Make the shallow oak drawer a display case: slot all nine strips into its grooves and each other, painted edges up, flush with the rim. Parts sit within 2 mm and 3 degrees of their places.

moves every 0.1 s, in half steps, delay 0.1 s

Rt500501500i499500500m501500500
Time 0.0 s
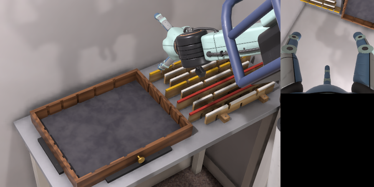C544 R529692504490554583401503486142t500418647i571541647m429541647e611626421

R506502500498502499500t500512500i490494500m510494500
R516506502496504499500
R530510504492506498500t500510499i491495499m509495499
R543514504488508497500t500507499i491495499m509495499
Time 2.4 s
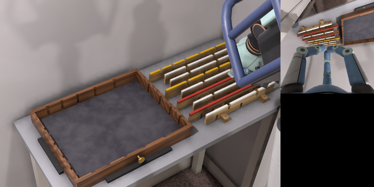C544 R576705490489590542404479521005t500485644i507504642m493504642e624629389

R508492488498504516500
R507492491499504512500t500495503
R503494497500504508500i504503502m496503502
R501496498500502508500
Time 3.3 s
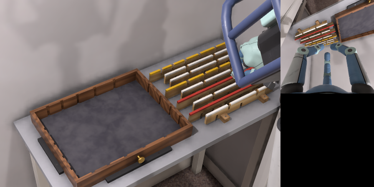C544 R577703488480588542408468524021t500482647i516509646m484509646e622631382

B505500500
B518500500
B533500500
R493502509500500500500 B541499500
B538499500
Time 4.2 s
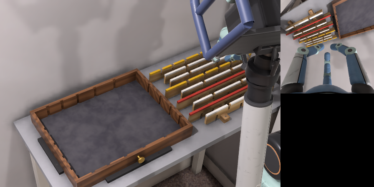C544 R566703504480588542408468524021t500482647i516509646m484509646e611631397

hold
hold
hold
hold
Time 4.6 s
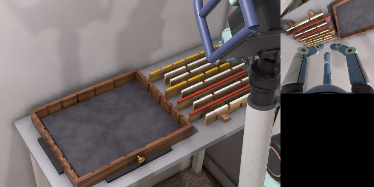C544 R567703503480588543408468524021t500482647i516509646m484509646e612631397

hold
hold
R501506513498504499500
R503514526494508498500
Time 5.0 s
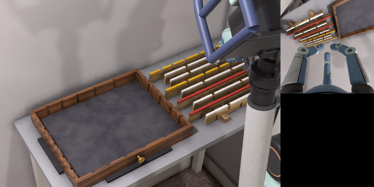C544 R567703503480588543409468524021t500482647i516509646m484509646e611630398

R505528543490512499500
R505540557488516499500
R505554572486520498500
R506566583484522500500
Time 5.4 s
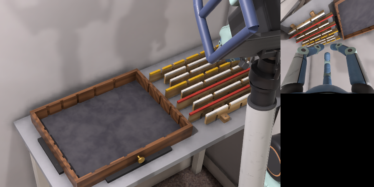C544 R568709511484591538411470534021t500482647i516509646m484509646e605627408

R509572588484524500500
R509574588484526498500
R509576588482524497500
R509578588482524497500
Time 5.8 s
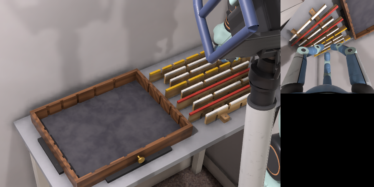C544 R570724530491596527418477553021t500482647i516509646m484509646e595626437

R509580588484526498500
R508582590484526498500
R506584589484524500500
R507584585484524500500
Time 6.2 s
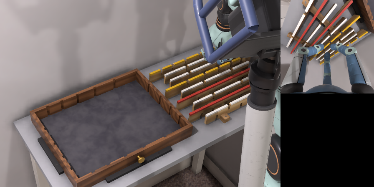C544 R572744551498599513431489572021t500482647i516509646m484509646e587639474

R508578577486522498500
R507568564490518497500
R505552547492512498500
R503538532494510500500
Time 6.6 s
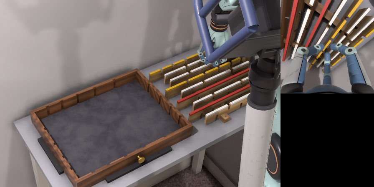C544 R573761566500600502442499582021t500482647i516509646m484509646e585654493

R501520517
hold
R498500499
hold
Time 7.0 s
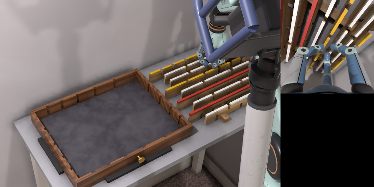C544 R574765569500600499445500584021t500482647i516509646m484509646e585657496

R500504500
R500522500
R501542498
R501542498
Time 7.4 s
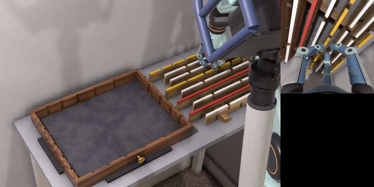C544 R573767569500600500445500584021t500482647i516509646m484509646e585658496

R500528500t500505500i496498500m504498500
R500516500
R500510500t500505500i496497500m504497500
Rt500499500i496497500m504497500
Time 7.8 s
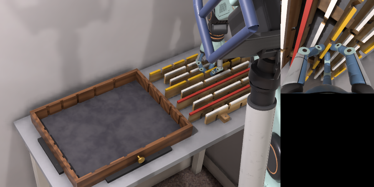C544 R573773569500600500445500584015t500485647i514508647m486508647e585661499

Rt500499500i496497500m504497500
Ri495497500m505497500
Ri495497500m505497500
Ri495497499m505497499
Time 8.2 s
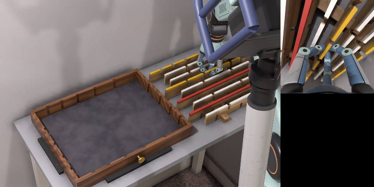C544 R573774569500600500445500584010t500484647i510506647m490506647e584661499

Rt500506497i494496496m506496496
Rt500518491i482489486m518489486
Rt500527484i472483475m528483475
R500498500t500529482i469482471m531482471
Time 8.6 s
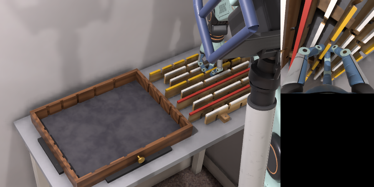C544 R573774569500600500445500584004t500485647i506504646m494504646e584661499

R500490500
R500478500
R499464502
R500454500
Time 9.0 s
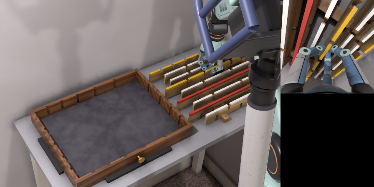C544 R574771569500600500445500584002t500486646i505504645m495504645e585659497

R500446500t500526483
R499444498500498500500
R492460492500492500500
R486480482500484500500
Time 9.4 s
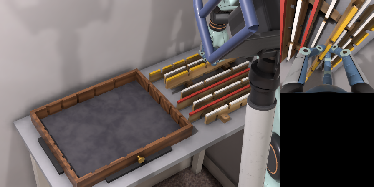C544 R573759569500600500444500583002t500487646i505504645m495504645e585654493

R478490473500472500500
R470490465498462499500
R461490454498454499500
R455490444500446500500
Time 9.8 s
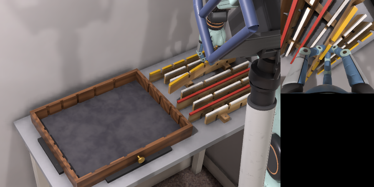C544 R569757563500600500429500571002t500487646i505504645m495504645e584651489

R454490441500442500500
R452492443498442499500
R452494443498442499500
R452494443500440500500
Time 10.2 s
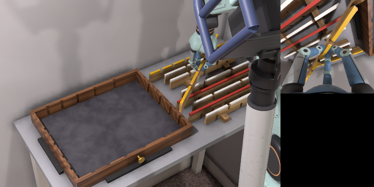C544 R559755551500600500406500535002t500487646i505504645m495504645e581645481

R454494443499442502500
R454496443498442501500
R454496443498442499500
R452496441498442499500
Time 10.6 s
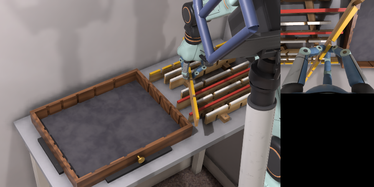C544 R547754537500600500401500485002t500487646i505504645m495504645e577640472

R452498441498442499500
R452500443499442502500
R452500443499442502500
R454500441498442501500
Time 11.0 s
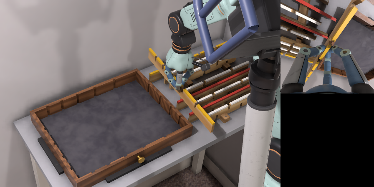C544 R537754524500600500417500444002t500487646i505504645m495504645e575638466

R454500441498440499500
R452502443500440500500
R452502443499442502500
R454504443498444501500
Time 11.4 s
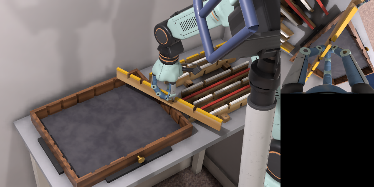C544 R527754512501600500446501416002t500487646i505504645m495504645e573637462

R454504443498442501500
R454506443498442501500
R454506443499442502500
R452506443500442500500
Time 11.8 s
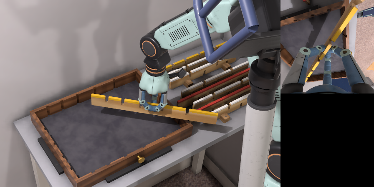C544 R516755498501600499493499400002t500487646i505504645m495504645e569637458

R452508441498442499500
R455510444498444501500
R460510451499450502500
R468508460499460502500
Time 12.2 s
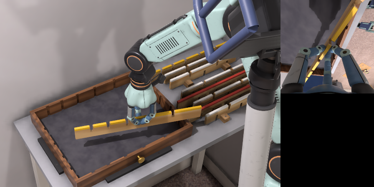C544 R507757487501600499531499405002t500487646i505504645m495504645e565638456

R475510470498468501500
R483510481498478501500
R491506489
R497500497500498500500
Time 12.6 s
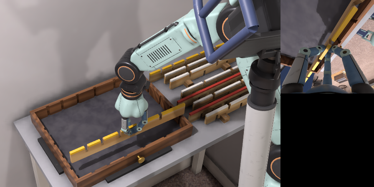C544 R501759480501600499555499416002t500487646i505504645m495504645e561639455

hold
hold
R501508498502500501500
R501514498504498501500
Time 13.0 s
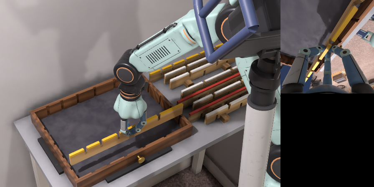C544 R501759480501600499555499416002t500487646i505504645m495504645e561639455

R501516498
R500514500502500501500
R500514500
R500512500
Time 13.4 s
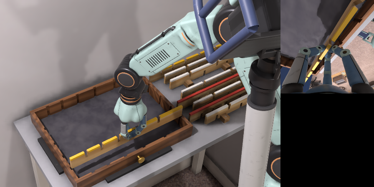C544 R501762479500600501556501417002t500487646i505504645m495504645e560640455

R498508499
R495504496
R495504496
R498506499
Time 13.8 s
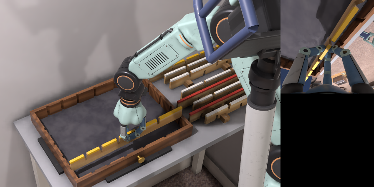C544 R500765479501600501555501417002t500487646i505504645m495504645e558641455

R498508499
R498508499
hold
R498502499
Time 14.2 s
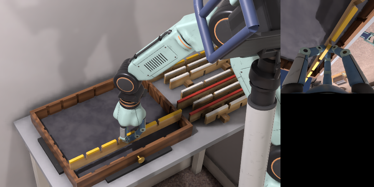C544 R500766479500600501555501417002t500487646i505504645m495504645e557642456

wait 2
R502502501
R503502503
R503504503
R502508501
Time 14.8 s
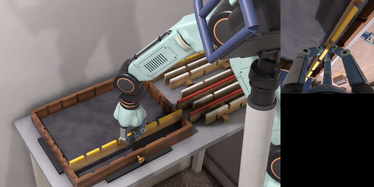C544 R500767479500600501555501417002t500487646i505504645m495504645e557642456

R502510501
R500510500
R498508499
R497506497
